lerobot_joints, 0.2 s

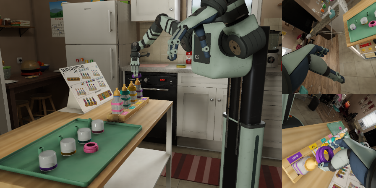R joints 159 61 -60 71 -53 -70 -96, 276 -578 200, -1 0 -100, 37 93 0, 51, tips 13 10 104, 20 73 105, 5 73 105, -8 36 47. L joints 153 -8 -77 119 -69 -18 -21, 386 406 396, 0 0 -100, -100 0 0, 81, tips 13 10 103, 18 -89 104, 3 -90 105, -11 -90 102. Torso joints 791. Base. Camera 667 977 442, -25 -94 -23, -96 26 -1
{"right_j1.pos": 158.6, "right_j2.pos": 60.6, "right_j3.pos": -60.0, "right_j4.pos": 70.5, "right_j5.pos": -52.9, "right_j6.pos": -69.7, "right_j7.pos": -96.0, "right_grip.pos": 63, "right_thumb_x.pos": 12.6, "right_thumb_y.pos": 9.8, "right_thumb_z.pos": 104.5, "right_index_x.pos": 20.0, "right_index_y.pos": 73.3, "right_index_z.pos": 105.1, "right_middle_x.pos": 5.3, "right_middle_y.pos": 72.6, "right_middle_z.pos": 105.2, "right_ring_x.pos": -8.2, "right_ring_y.pos": 35.5, "right_ring_z.pos": 47.4, "left_j1.pos": 152.9, "left_j2.pos": -7.6, "left_j3.pos": -76.7, "left_j4.pos": 118.7, "left_j5.pos": -69.1, "left_j6.pos": -17.9, "left_j7.pos": -21.3, "left_grip.pos": 100, "left_thumb_x.pos": 12.6, "left_thumb_y.pos": 10.3, "left_thumb_z.pos": 103.3, "left_index_x.pos": 17.7, "left_index_y.pos": -89.0, "left_index_z.pos": 104.3, "left_middle_x.pos": 3.4, "left_middle_y.pos": -89.5, "left_middle_z.pos": 105.3, "left_ring_x.pos": -10.5, "left_ring_y.pos": -90.1, "left_ring_z.pos": 102.1, "t1.pos": 790.7, "forward.pos": 0.0, "left.pos": 0.0, "turn_left.pos": 0.0}

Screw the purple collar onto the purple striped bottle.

{"right_j1.pos": 160.5, "right_j2.pos": 64.3, "right_j3.pos": -60.1, "right_j4.pos": 65.3, "right_j5.pos": -52.5, "right_j6.pos": -73.5, "right_j7.pos": -95.9, "right_grip.pos": 44, "right_thumb_x.pos": 13.8, "right_thumb_y.pos": 31.6, "right_thumb_z.pos": 100.6, "right_index_x.pos": 18.9, "right_index_y.pos": 61.9, "right_index_z.pos": 104.4, "right_middle_x.pos": 5.3, "right_middle_y.pos": 60.9, "right_middle_z.pos": 103.3, "right_ring_x.pos": -8.2, "right_ring_y.pos": 35.6, "right_ring_z.pos": 47.4, "left_j1.pos": 152.9, "left_j2.pos": -7.5, "left_j3.pos": -76.6, "left_j4.pos": 118.6, "left_j5.pos": -69.1, "left_j6.pos": -17.9, "left_j7.pos": -21.3, "left_grip.pos": 100, "left_thumb_x.pos": 12.6, "left_thumb_y.pos": 10.3, "left_thumb_z.pos": 103.3, "left_index_x.pos": 17.7, "left_index_y.pos": -89.0, "left_index_z.pos": 104.3, "left_middle_x.pos": 3.4, "left_middle_y.pos": -89.5, "left_middle_z.pos": 105.3, "left_ring_x.pos": -10.5, "left_ring_y.pos": -90.1, "left_ring_z.pos": 102.1, "t1.pos": 790.7, "forward.pos": 0.0, "left.pos": 0.1, "turn_left.pos": 0.0}
